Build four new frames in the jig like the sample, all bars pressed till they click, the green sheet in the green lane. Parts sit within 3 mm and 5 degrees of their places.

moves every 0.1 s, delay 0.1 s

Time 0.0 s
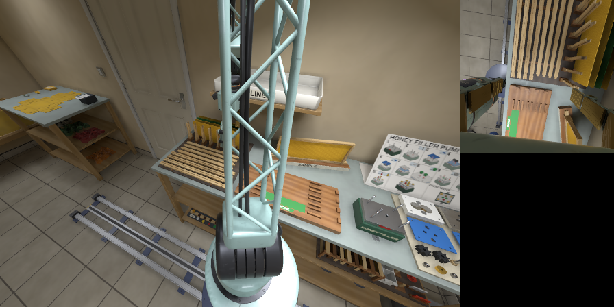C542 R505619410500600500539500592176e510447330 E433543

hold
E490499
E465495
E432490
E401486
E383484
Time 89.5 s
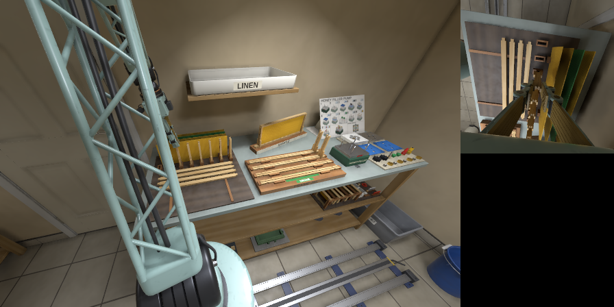C537 R430611422517598504474500597021e452455333 E394537

R515487482
R526491471
R535495465
R542498464
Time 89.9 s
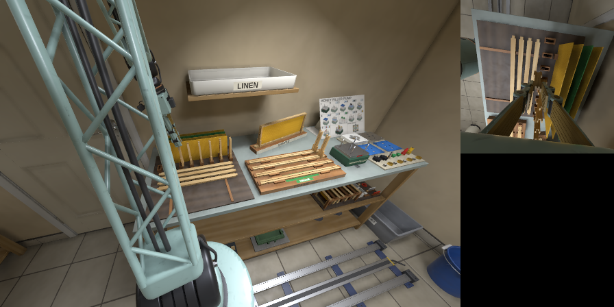C537 R436605415517598505474499597021e458451323 E394537

R547500469
R551500478
R555500487
R556499496
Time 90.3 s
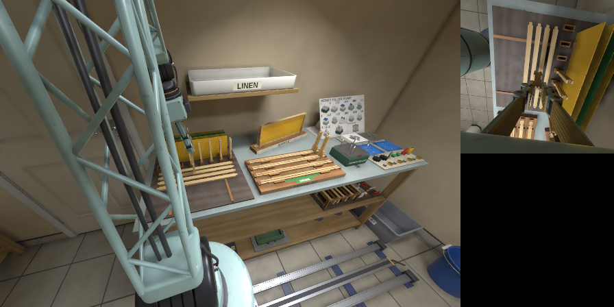C537 R457605402515599505474499597021e467446310 E394537

R557499503
R557499508
R557499511
R557499512
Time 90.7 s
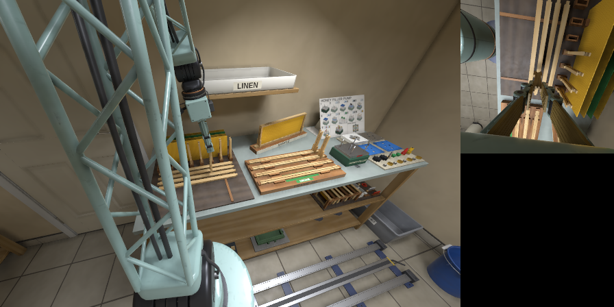C537 R481604403514599504474500597021e474446308 E394537

R557499512
R557499510
R558500509
R558500508
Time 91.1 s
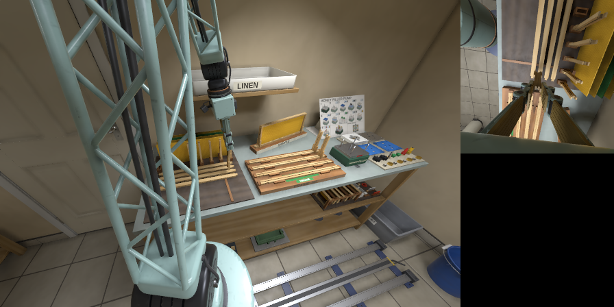C537 R504604407514599504474500597021e480446312 E394537

R558500507
R558500507
R558500507
R558499508
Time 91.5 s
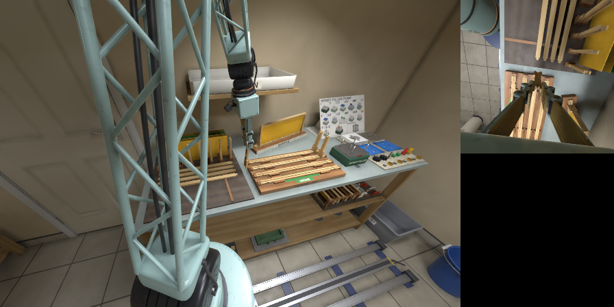C537 R527604410514599504474500597021e488448316 E394537

R558499508
R558500509
R558500509
R558500509
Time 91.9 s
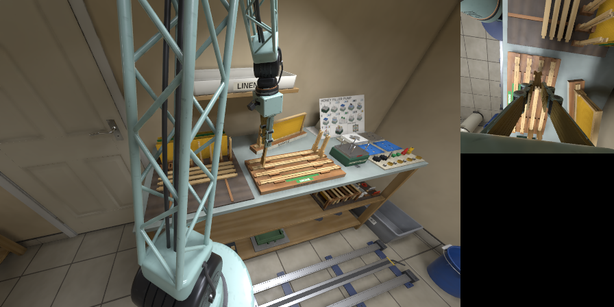C537 R551604413515599504474500597021e497450322 E394537

R558499509
R558500510
R558500510501500498500
R558501509
